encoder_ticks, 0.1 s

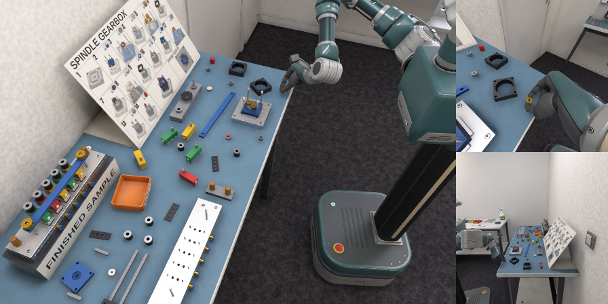R joints 112 43 -125 137 -117 104 12, 438 -204 26, 49 1 -87, 0 -100 -1, 4, tips 15 33 124, 16 60 125, 7 44 67, -10 41 60, -22 40 54. Torso joints 600. Base. Camera 579 790 915, 4 -61 -79, -100 -6 0
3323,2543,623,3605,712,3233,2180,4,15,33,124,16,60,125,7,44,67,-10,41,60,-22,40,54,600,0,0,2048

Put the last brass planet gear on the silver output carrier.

3381,2548,664,3604,764,3239,2112,0,15,37,123,17,55,124,7,44,68,-10,41,59,-21,40,54,600,0,0,2048
